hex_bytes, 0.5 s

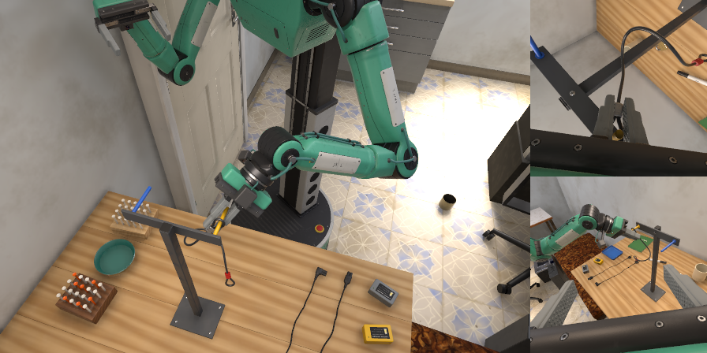R -273 414 745, 54 38 -75, -80 -3 -60, 110. L -101 618 390, -65 57 -50, 74 64 -23, 12. Camera 1043, 1 76 64, 100 -1 0

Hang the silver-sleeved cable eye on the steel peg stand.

80080080080080080000080C7FF800800800800915
